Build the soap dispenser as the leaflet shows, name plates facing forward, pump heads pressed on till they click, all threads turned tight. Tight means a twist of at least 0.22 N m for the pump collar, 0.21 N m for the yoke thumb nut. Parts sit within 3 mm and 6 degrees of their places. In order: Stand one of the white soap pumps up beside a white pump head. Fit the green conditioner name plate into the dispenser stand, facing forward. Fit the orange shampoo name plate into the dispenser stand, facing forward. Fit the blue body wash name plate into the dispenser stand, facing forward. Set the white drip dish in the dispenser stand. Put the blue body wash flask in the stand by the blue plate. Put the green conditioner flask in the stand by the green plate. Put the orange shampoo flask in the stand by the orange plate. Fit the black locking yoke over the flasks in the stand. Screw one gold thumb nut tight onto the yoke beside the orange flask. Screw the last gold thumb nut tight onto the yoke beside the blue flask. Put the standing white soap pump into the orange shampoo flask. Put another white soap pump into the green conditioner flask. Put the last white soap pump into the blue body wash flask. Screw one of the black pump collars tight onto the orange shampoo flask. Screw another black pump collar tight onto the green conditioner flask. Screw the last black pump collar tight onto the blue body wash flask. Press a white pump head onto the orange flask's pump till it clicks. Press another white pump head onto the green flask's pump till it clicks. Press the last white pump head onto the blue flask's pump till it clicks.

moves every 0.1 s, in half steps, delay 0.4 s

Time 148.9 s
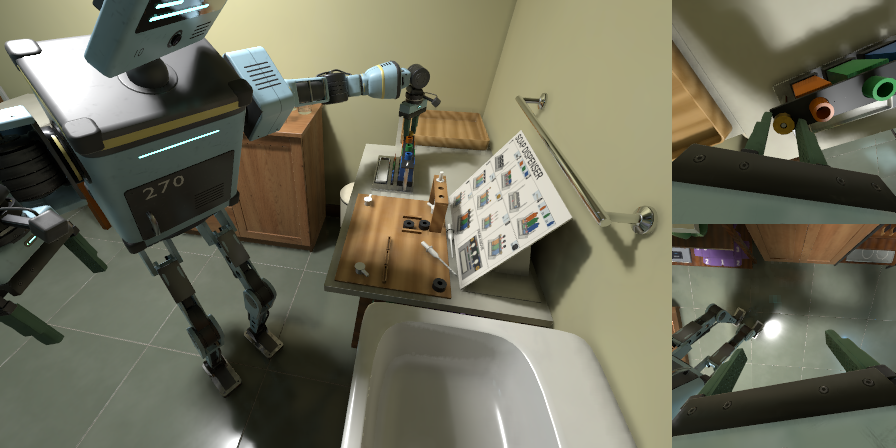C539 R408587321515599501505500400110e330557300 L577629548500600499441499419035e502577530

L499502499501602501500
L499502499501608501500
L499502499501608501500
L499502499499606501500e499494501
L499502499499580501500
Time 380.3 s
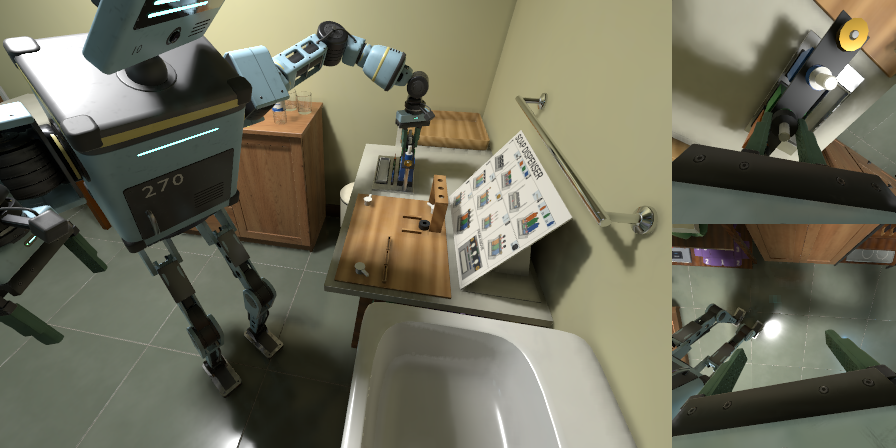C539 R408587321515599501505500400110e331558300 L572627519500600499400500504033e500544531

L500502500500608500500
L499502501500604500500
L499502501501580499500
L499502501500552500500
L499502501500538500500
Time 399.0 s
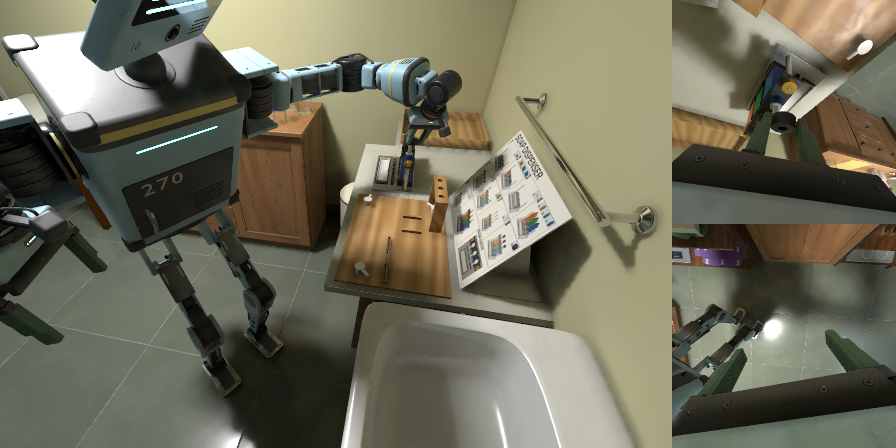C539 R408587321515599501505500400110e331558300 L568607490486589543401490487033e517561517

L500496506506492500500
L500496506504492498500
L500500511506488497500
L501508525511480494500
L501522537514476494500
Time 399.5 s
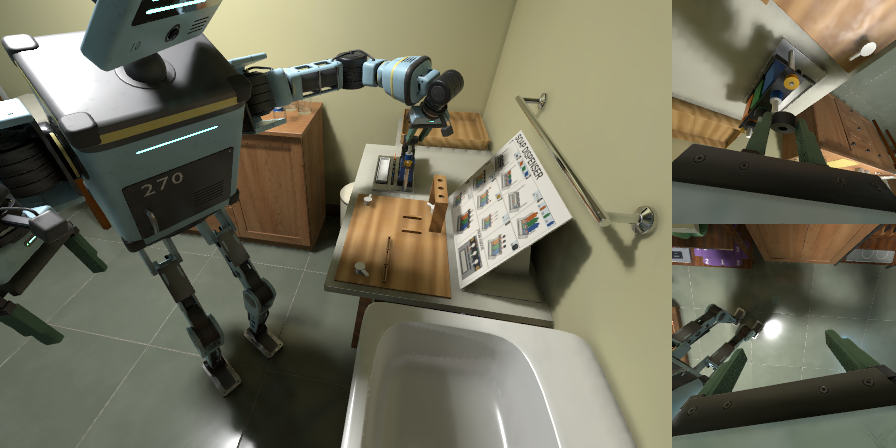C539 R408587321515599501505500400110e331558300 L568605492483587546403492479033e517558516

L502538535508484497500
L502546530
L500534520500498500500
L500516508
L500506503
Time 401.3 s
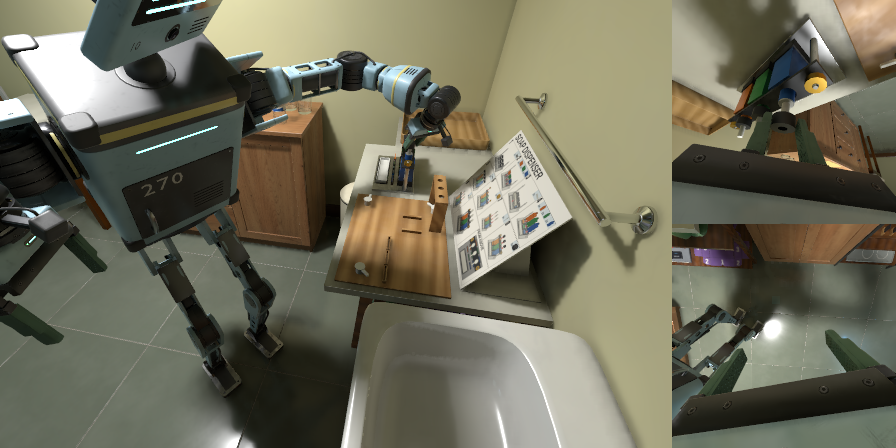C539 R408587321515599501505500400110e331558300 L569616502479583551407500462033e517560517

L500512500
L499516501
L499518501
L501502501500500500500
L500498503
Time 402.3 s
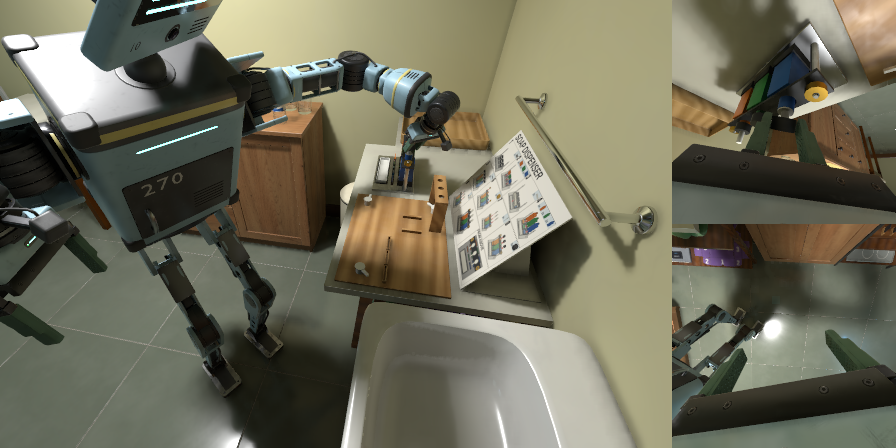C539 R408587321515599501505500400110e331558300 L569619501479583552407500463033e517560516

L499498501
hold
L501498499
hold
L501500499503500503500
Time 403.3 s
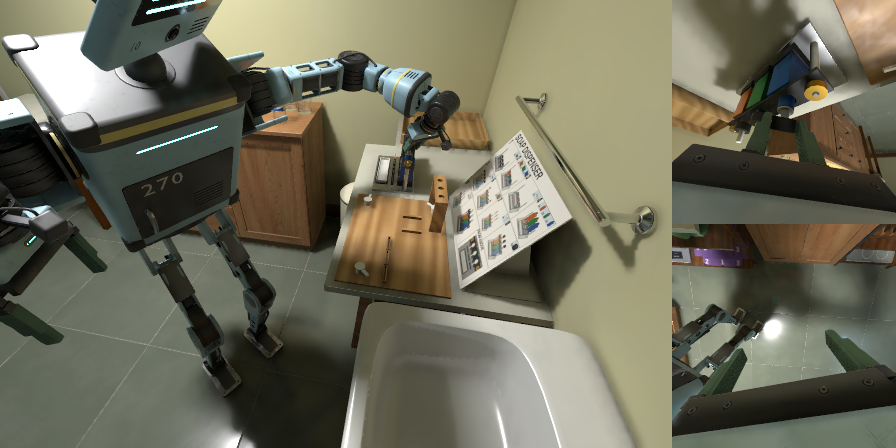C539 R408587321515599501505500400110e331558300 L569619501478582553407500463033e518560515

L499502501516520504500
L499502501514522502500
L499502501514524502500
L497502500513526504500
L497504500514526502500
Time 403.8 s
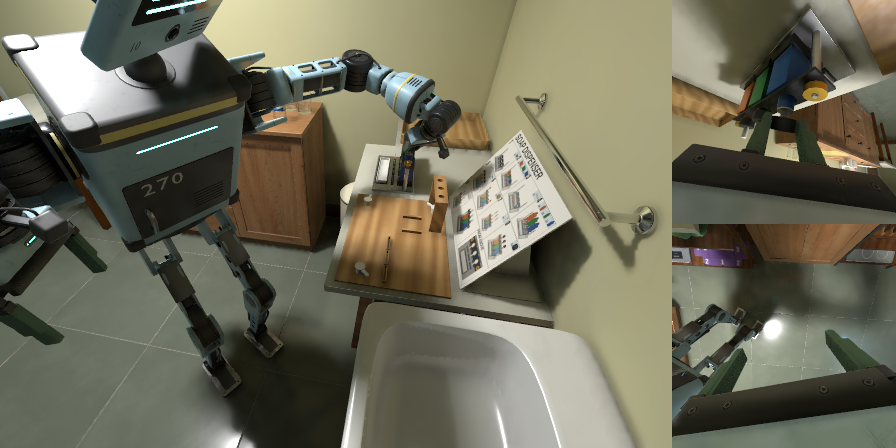C539 R408587321515599501505500400110e331558300 L569619501481573565404499472033e520559512

L499502501513526501500
L500502503513526501500
L499502501514524500500
L499502501511520500500
L499502501506514500500
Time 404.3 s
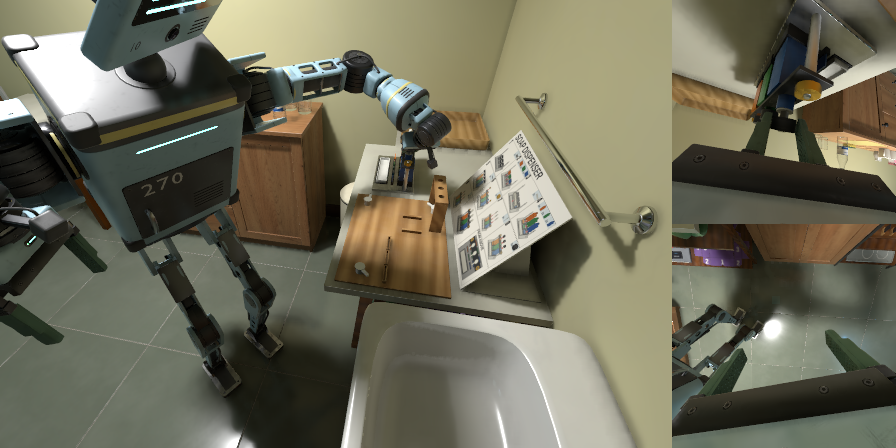C539 R408587321515599501505500400110e331558300 L568620502496563578400500495033e519560513

L500500500503506500500
L500500500
hold
hold
hold
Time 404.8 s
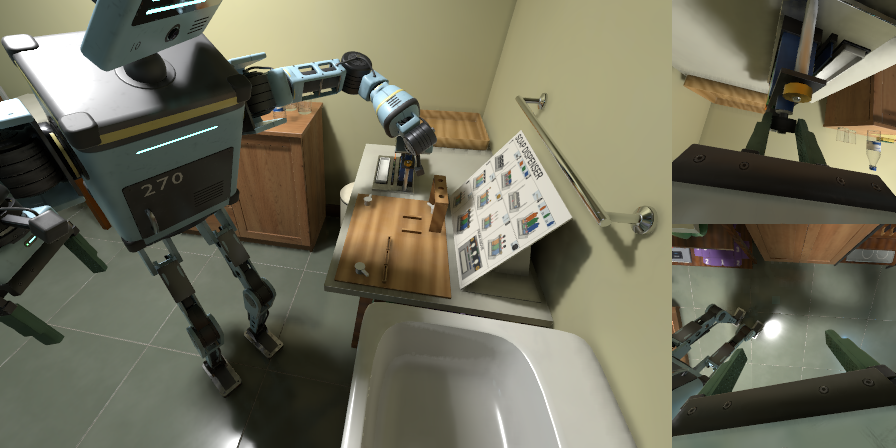C539 R408587321515599501505500400110e331558300 L568620502511556582401499513033e518561514

L501500499501500499500
L503502500
L503504500
L503504500
L501506499
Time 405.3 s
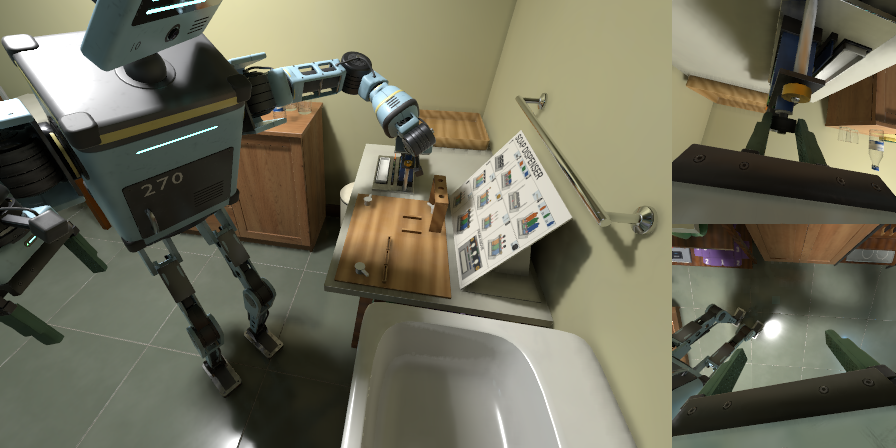C539 R408587321515599501505500400110e331558300 L568620502511555583401499513033e519561514

L501508499
L500508500
L500508500
L500508500
L500500500
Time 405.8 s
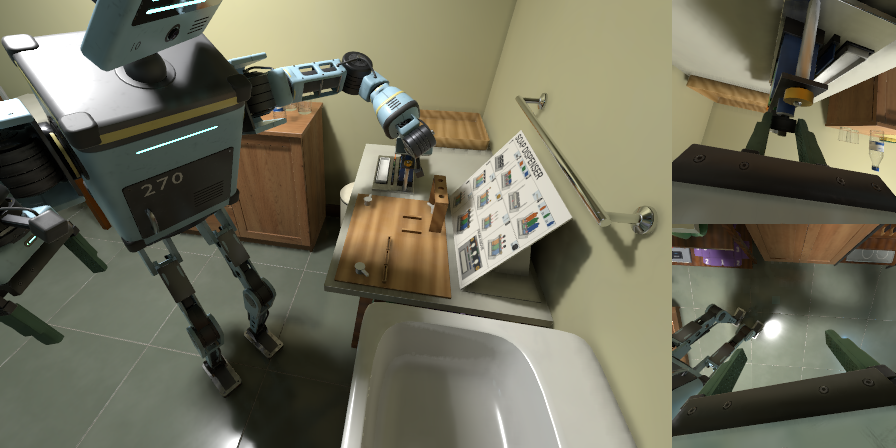C539 R408587321515599501505500400110e331558300 L569621502511555583401500513033e519561513

hold
hold
hold
hold
hold
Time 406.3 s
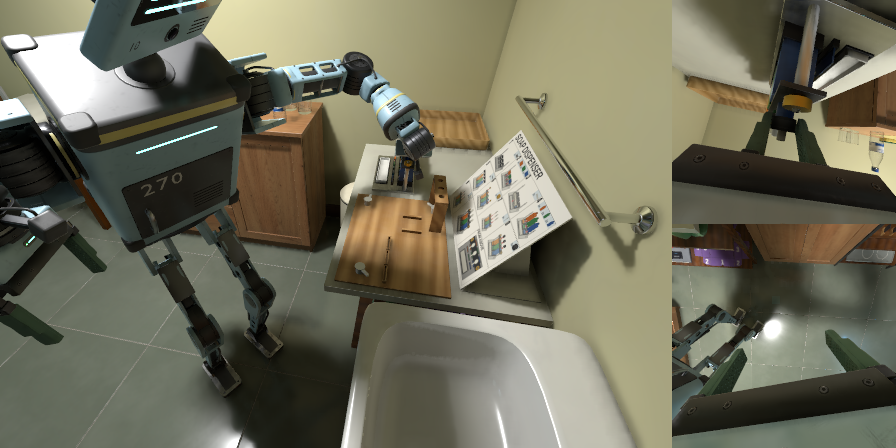C539 R408587321515599501505500400110e331558300 L569622502511554583401500513033e519561513

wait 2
L500498500
L501500501
hold
L500502500503500500500
L500504500e499506499
L500506500500500500500e497510503
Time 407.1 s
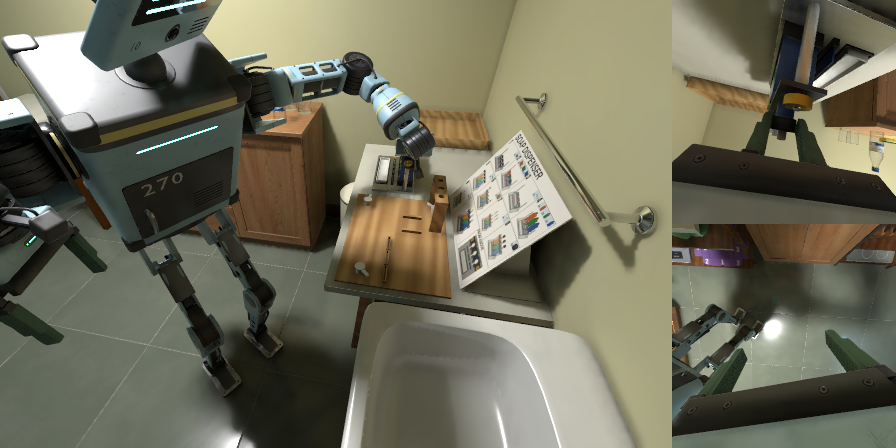C539 R408587321515599501505500400110e331558300 L569622502511555583401500513033e519561513

L500500500500500500500
hold
hold
hold
hold
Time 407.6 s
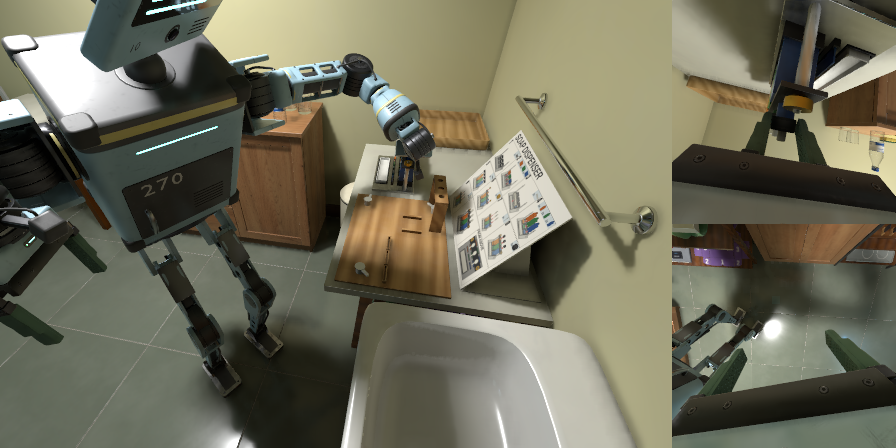C539 R408587321515599501505500400110e331558300 L569623502511554584401500514033e519563513

hold
L499500501500500500513
L499500501499500501500
hold
hold
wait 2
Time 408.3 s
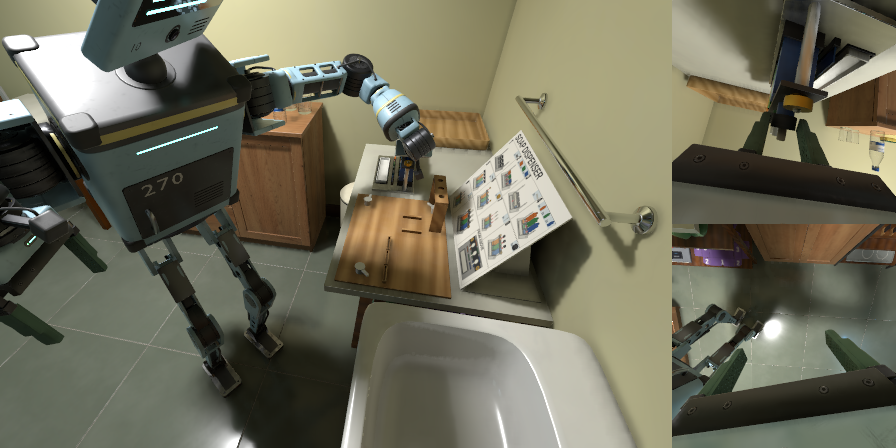C539 R408587321515599501505500400110e331558300 L569622502511554583401499514046e519563513

hold
L500498500496500499500
L501496501480498500500
L500498503463494501500
L499500504448492503500
L500502503438490504500
L500502500435490504500
L500500500434490503500
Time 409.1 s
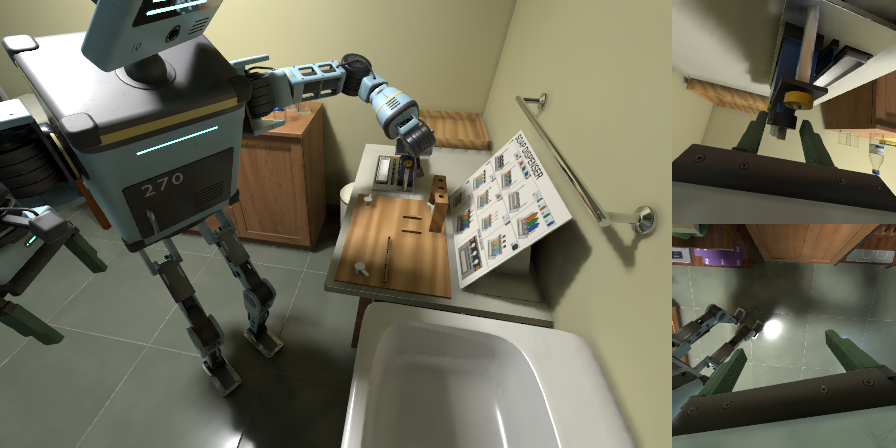C539 R408587321515599501505500400110e331558300 L569622502510562577401500512046e516563518

L500498500435490502500
L501496499439490503500
L501496499456494502500
L500498500475496501500e482520510
L501500499489498500500
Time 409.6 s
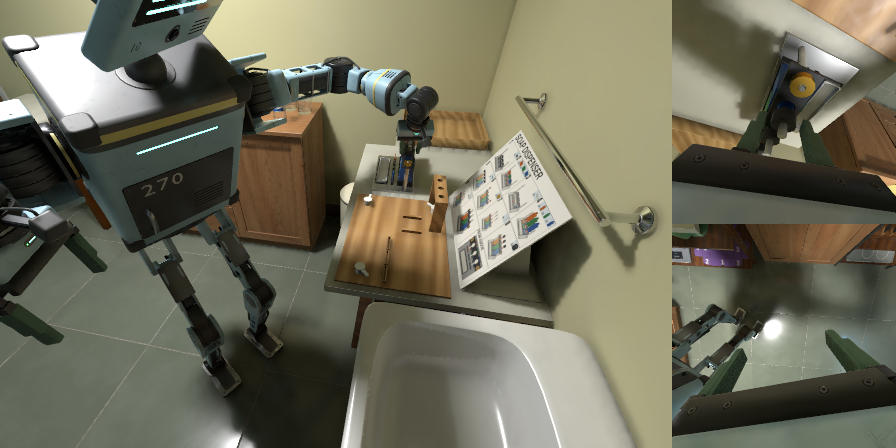C539 R408587321515599501505500400110e331558300 L569622503502596529400501503046e502568532

hold
L500500500
hold
hold
L500506500501458501500
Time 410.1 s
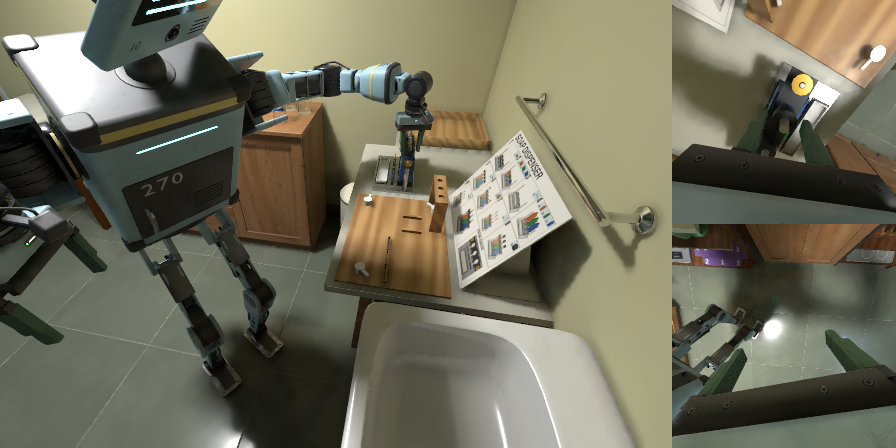C539 R408587321515599501505500400110e331558300 L569622502500600500400500498046e498572534

L499510499501416501500
L499510499500402500500e501506499
L500508500500410500500
L499506501500442500500
hold
hold
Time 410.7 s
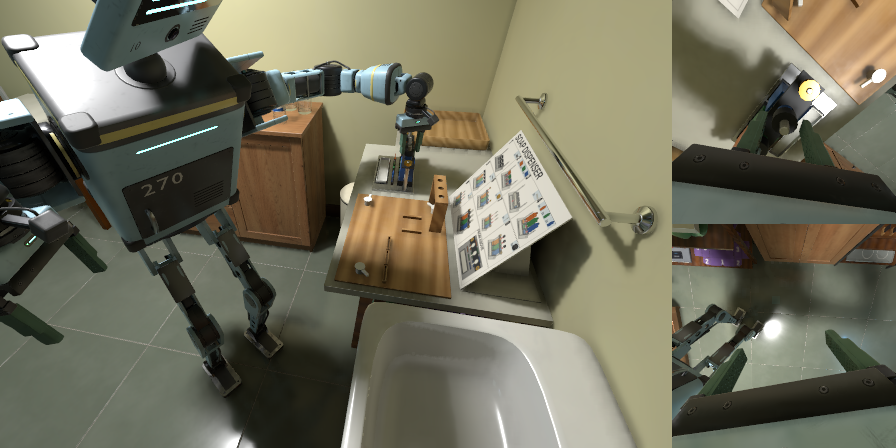C539 R408587321515599501505500400110e331558300 L569623502499600501409499459046e498572534

L500500500500500500500
hold
L500500500500508500484
L500500500500546500500
L500500500500586500500
L500500500500604500500e500500500
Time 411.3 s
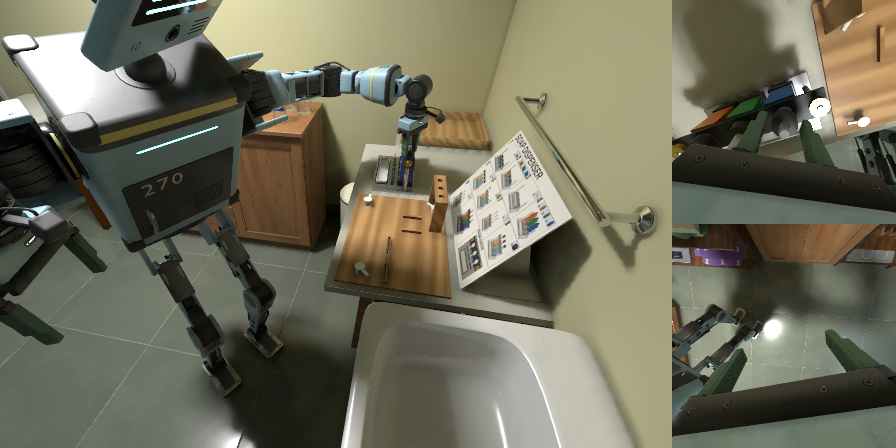C539 R408587321515599501505500400110e331558300 L568624502499600500428499430046e498572534

L500500500500608500500
L500500500499610501500e501502499
L500500500499608501500
L500502500499608501500
L500500500499604501500e500498500
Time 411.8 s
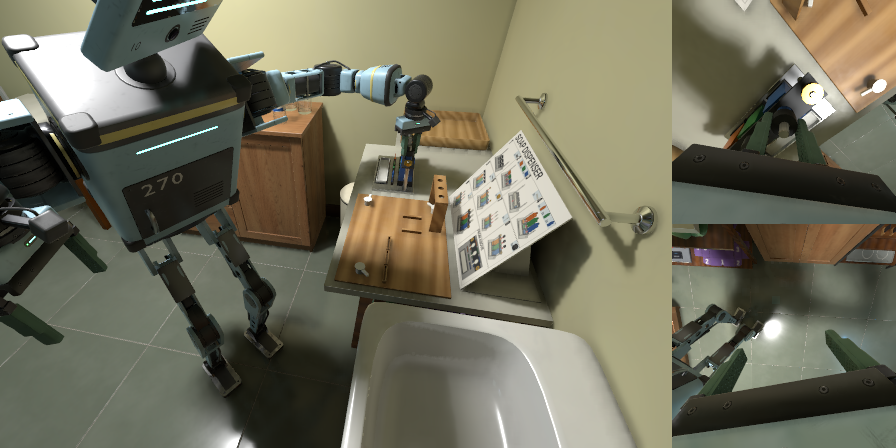C539 R408587321515599501505500400110e331558300 L569624502499600501401500487033e498571535

L499500501501578501500
L499500501501550501500
L497500500500538500500
L499500501499536501500
L500500500500536503500
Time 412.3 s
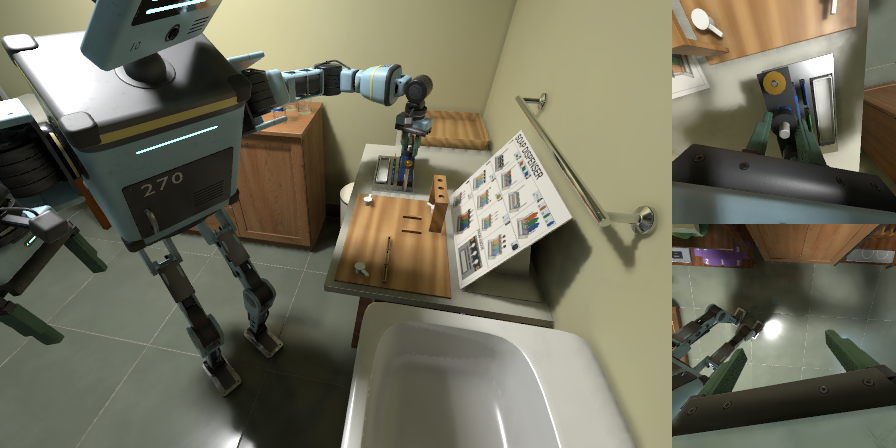C539 R408587321515599501505500400110e331558300 L569624502499600500434500575033e498571535

L500500500501540501500e503504497
L499500501500564500500
L499500501500592500500
L499502501501606501500e500498500
L499502501500608503500
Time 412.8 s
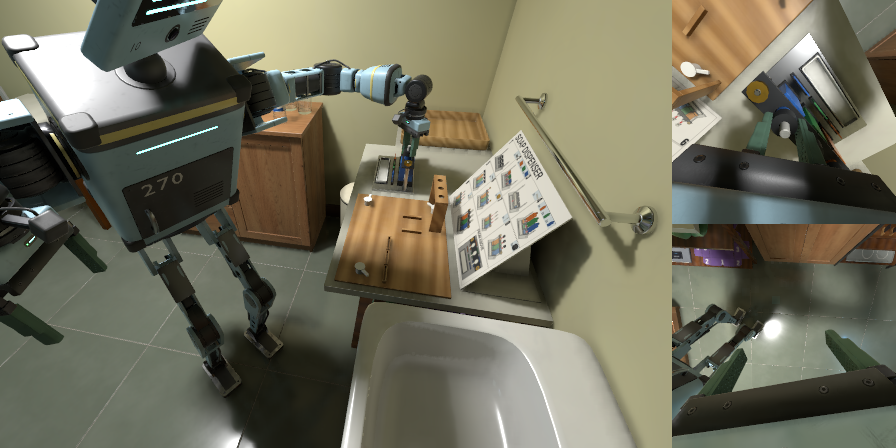C539 R408587321515599501505500400110e331558300 L569624502499600500466499594033e498571534

L500502503500608503500
L500500503500602500500e500500500
L500500503500578500500
L500500503500550500500
L500500503500538500500
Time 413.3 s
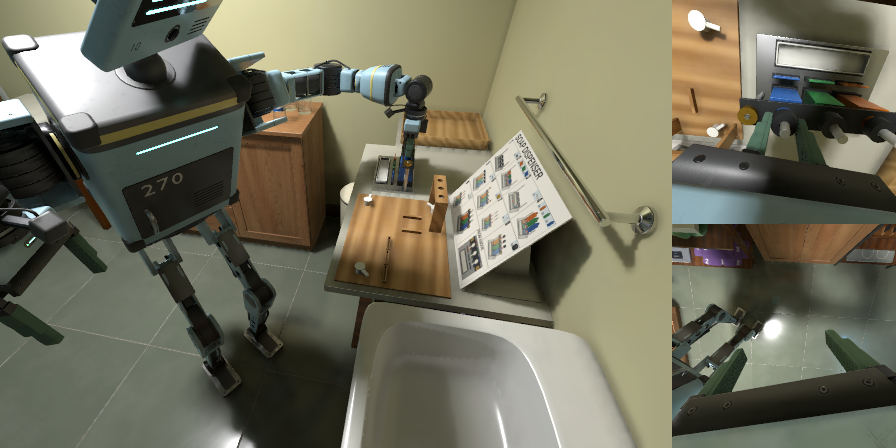C539 R408587321515599501505500400110e331558300 L569624502499600500552500585033e498570534

L500500503500536500500
L502500504500536500500
L502500504499540501500e501502499
L502500504499564501500
L500500506500586500500e500502500
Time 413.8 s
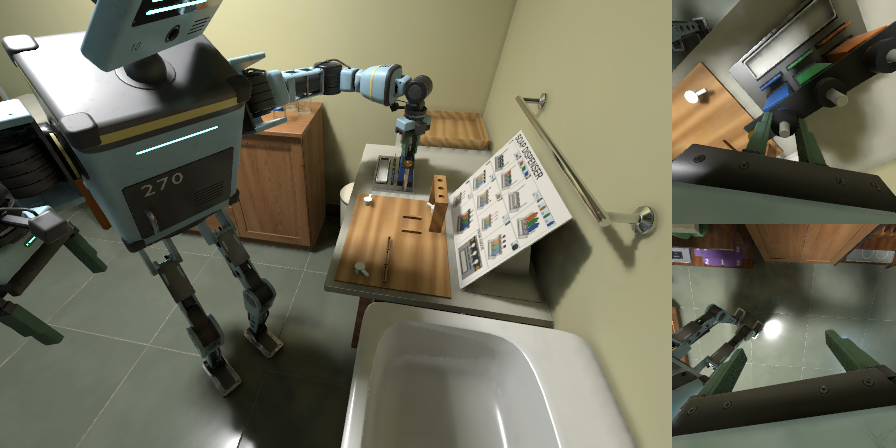C539 R408587321515599501505500400110e331558300 L568624502500600501591500541033e498570535

L500500506500576500500
L502500504500552500500
L502500504501538501500
L502500504501536501500
L502500504500534500500
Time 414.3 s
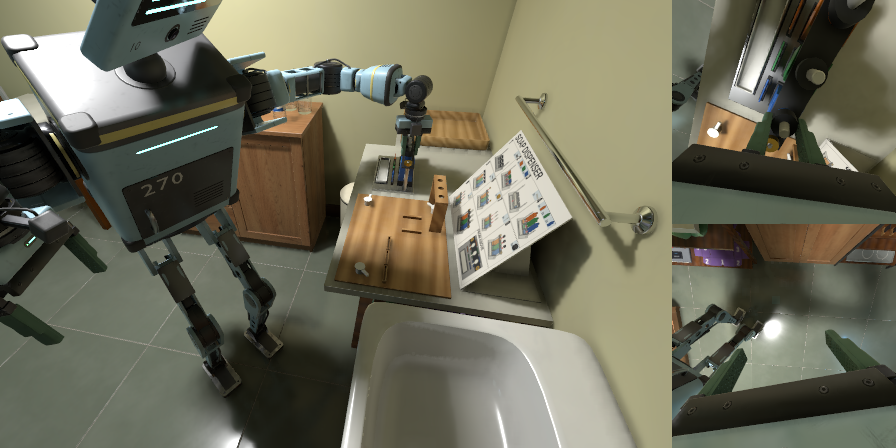C539 R408587321515599501505500400110e331558300 L568625502499600500599501484033e498570535

L502500504501540499500e496506502
L502500504500566500500
L502500504500592500500
L502500504500604500500e500498500
L502500504500608500500
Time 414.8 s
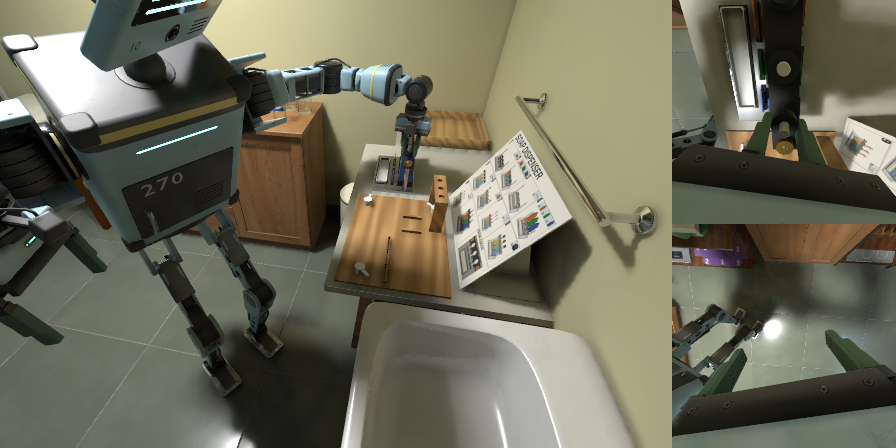C539 R408587321515599501505500400110e331558300 L568625502499600500586501449033e498570535

L502500504500608500500e501504499
L502500504500600500500
L503500503500564500500
hold
L501500501
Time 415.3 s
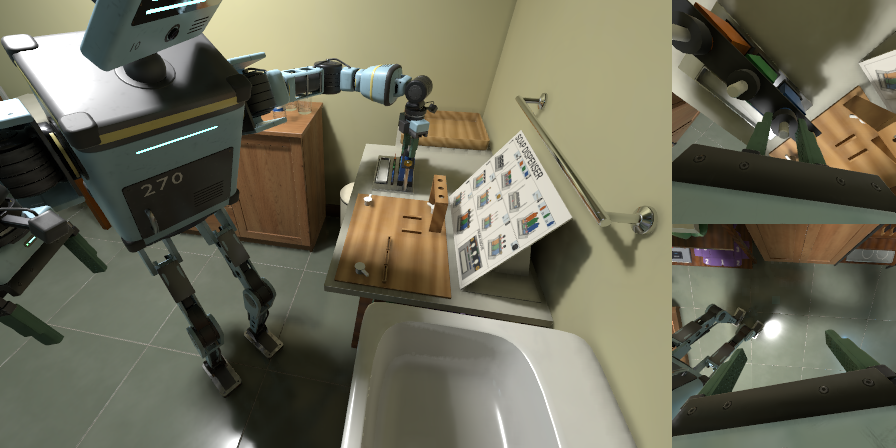C539 R408587321515599501505500400110e331558300 L568625502499600500514500401033e498570535

hold
L501500501501492499509
L501500501501454499500
L500500503500414500500
L500500500500396500500e501504499
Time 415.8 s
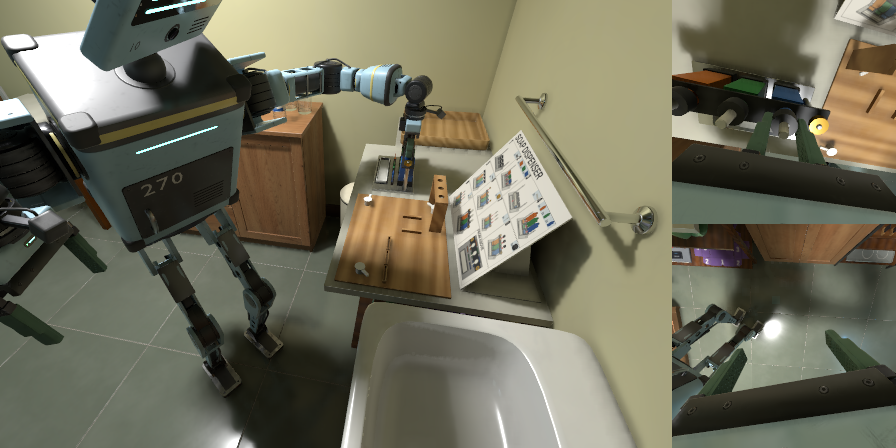C539 R408587321515599501505500400110e331558300 L568625502499600500476500403033e498569535

L500500500503392500500
L500500500503390500500
L501500499500392500500e501502499
L500500500500392500500
L500500500501392499500e501506499
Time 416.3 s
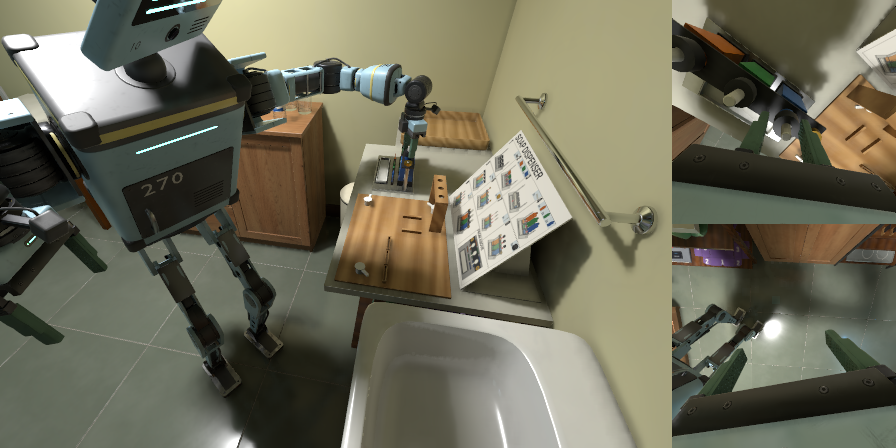C539 R408587321515599501505500400110e331558300 L568625502499600500538501408042e498569535

L500500500501392499500
L500500500500392500500
L500500500500392500500e501504499
L500500500501392499500
L500500500501392499500
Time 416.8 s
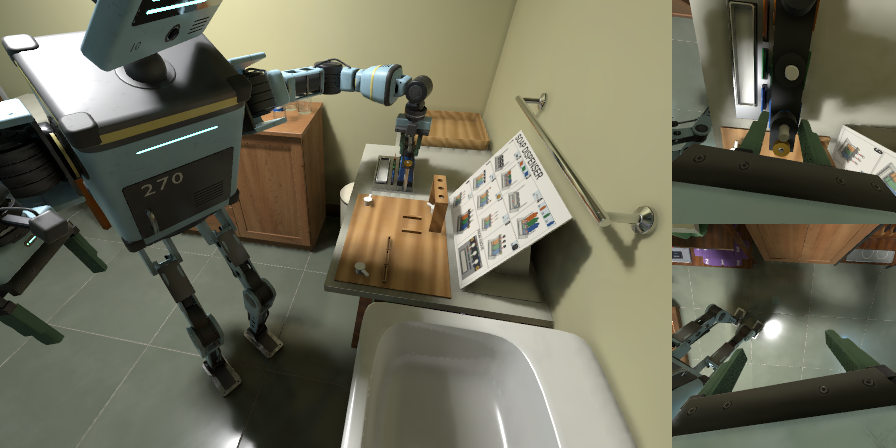C539 R408586321515599501505500400110e331558300 L569625502499600501599501485042e498570535

L500500500500390500500e501504499
L500500500500392500500
L500500500500392500500
L500500500500392500500e501504499
L500500500501392499500
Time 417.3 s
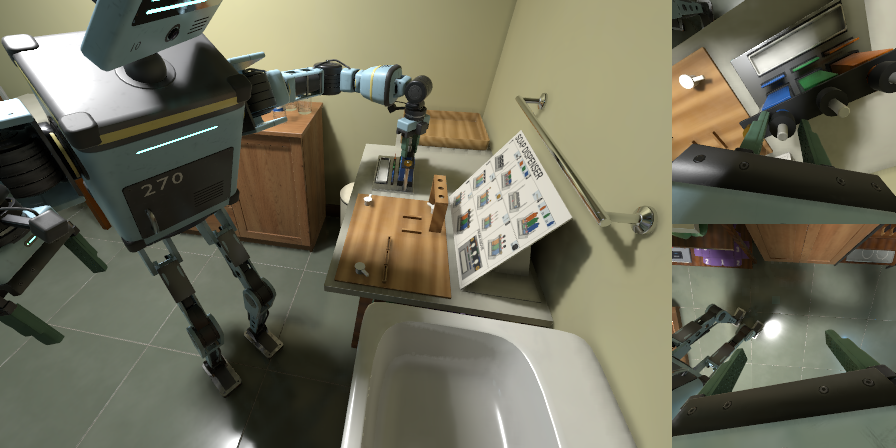C539 R408587321515599501505500400110e331558300 L569625502499600501564500577042e498571535

L500500500501394499500
L499500499500394500500e500500500
L500500500500392500500
L500500500500390500500e501504499
L500500500500392500500
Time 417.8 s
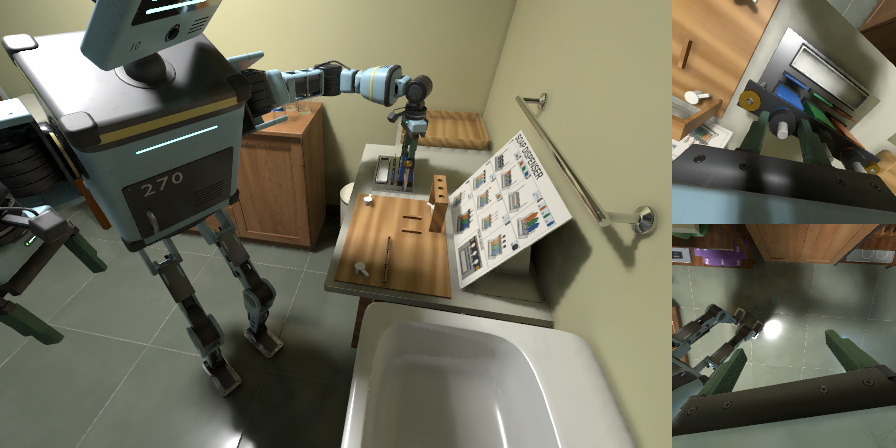C539 R408587321515599501505500400110e331558300 L569625502500600501468499595042e498571535

L500500500501394499500
L500500500501394499500e500502500
L500500500500392500500
L500500500500392500500e497508500
L500500500501406499489
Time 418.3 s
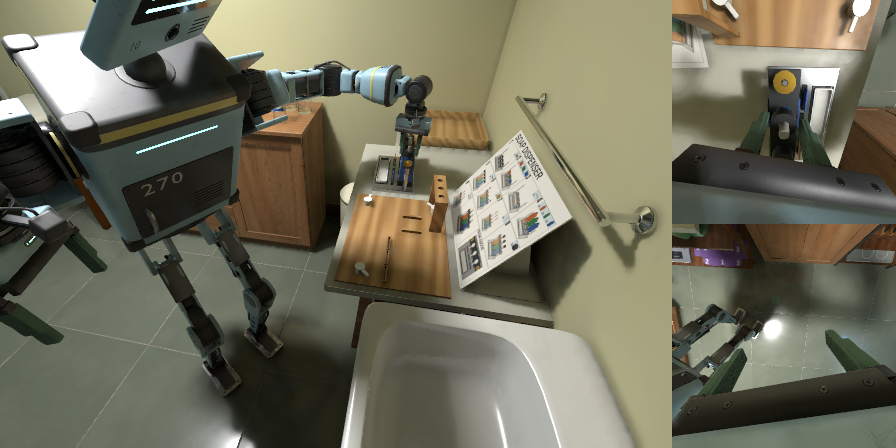C539 R408587321515599501505500400110e330558301 L569625503499600500403499522042e498571535

L501500499500482500500
L500502500500564500500
L500502500500602500500e500502500
L500502500499608501500
L500502500499606501500
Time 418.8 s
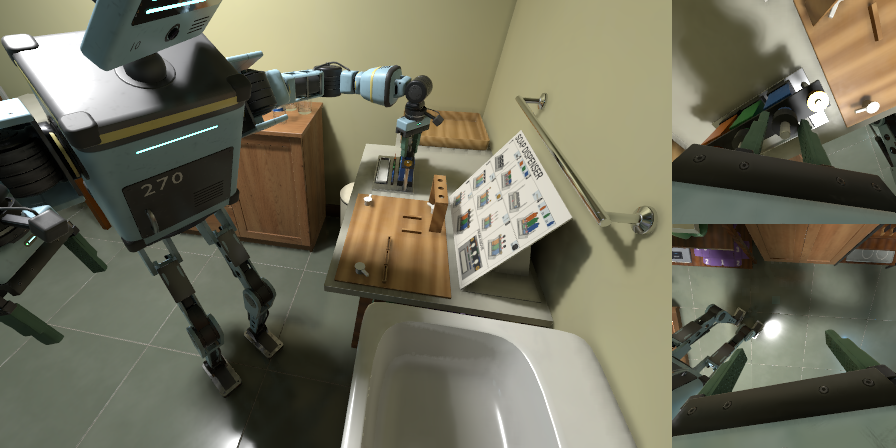C539 R408587321515599501505500400110e330558301 L568625502499600501421500438033e498572534

L499500499499608501500e500498500
L499500499500610503500
L499502501500604503500e501502499
L499500501499578501500
L499500501500550500500
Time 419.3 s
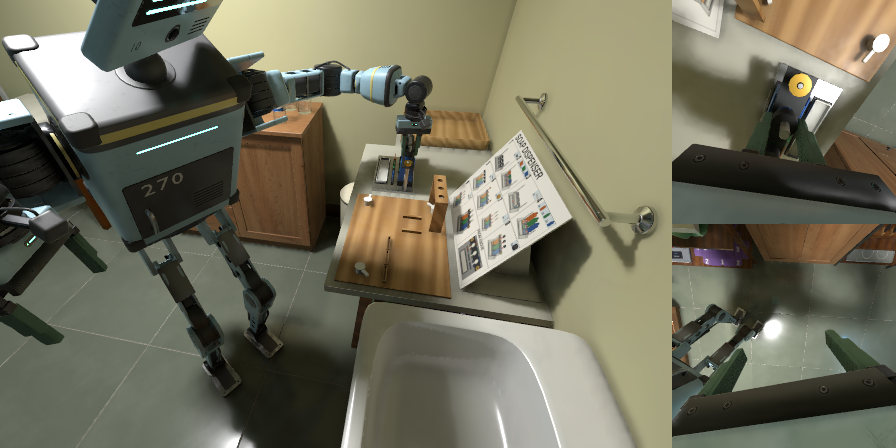C539 R408587321515599501505500400110e331558300 L569625502500600500404500527033e498571535

L499500501501538501500
L500500500501536501500
L499500501501536501500
L499500501500540500500
L499502501500566500500e500500500
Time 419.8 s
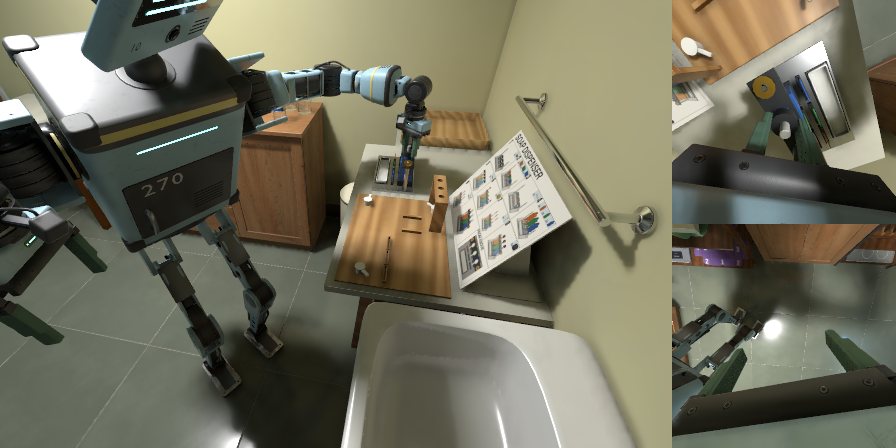C539 R408587321515599501505500400110e331558300 L569625502500600500447500585033e498571535

L499502501501592501500
L499502501501604501500e501502499
L499502501500610503500
L499502501500610503500
L499500504500608500500e499498501
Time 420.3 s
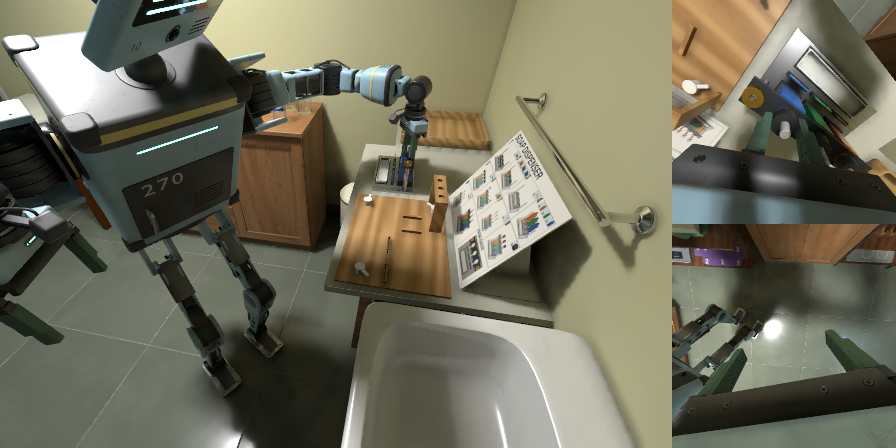C539 R408586321515599501505500400110e331558300 L569625502500600500494500600033e498570535

L499500504500606500500
L499500504499602501500e500500500
L502500504500578503500
L502500504501550501500
L500500506500538500500
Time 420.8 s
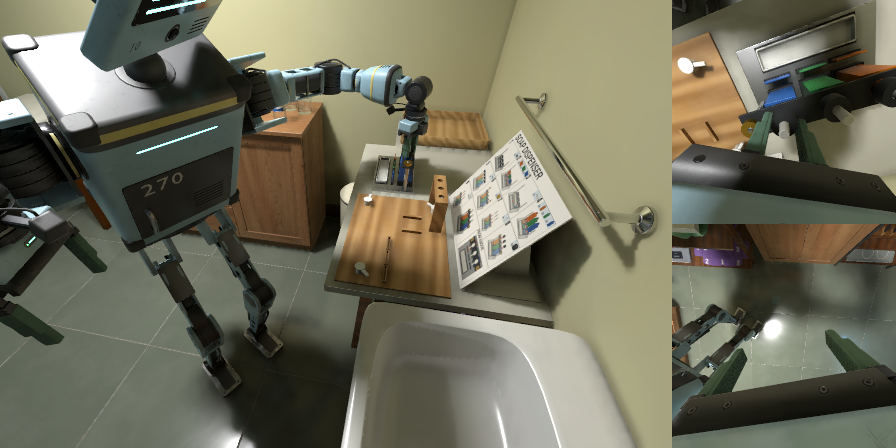C539 R408587320515599501505500400110e331558300 L569625502500600500582500558033e498570535

L500500506500536500500e496506502
L500500506501534499500
L500500506501540499500
L502500504501566501500
L502500504501592501500e501500499
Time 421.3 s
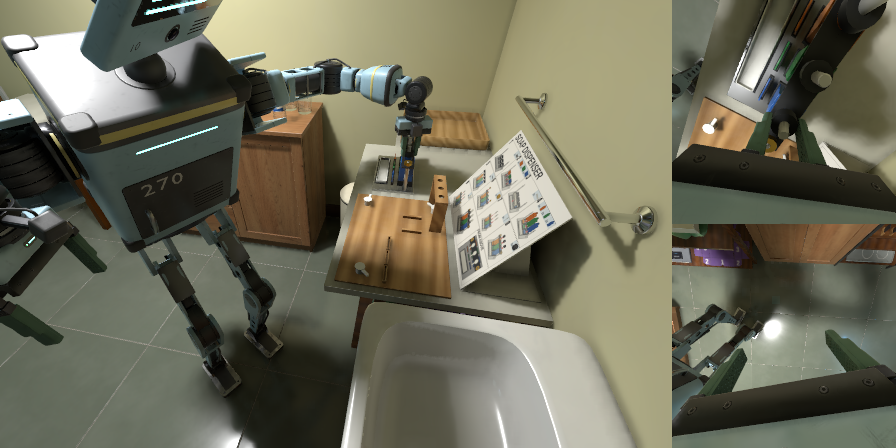C539 R408587320515599501505500400110e331558300 L568625502499600500600501501033e498570535

L503500506500604500500
L502500504500608500500
L502500504500608500500e500498500
L502500504500608500500
L502500504500608500500e500500500
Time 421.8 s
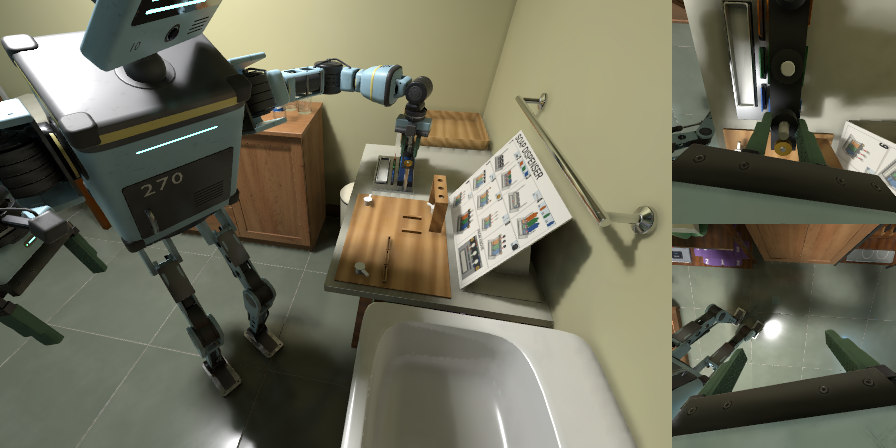C539 R408587321515599501505500400110e331558300 L568625502499600500582501443033e498570535

L503500503500598500500
L503500503500564500500
hold
hold
hold
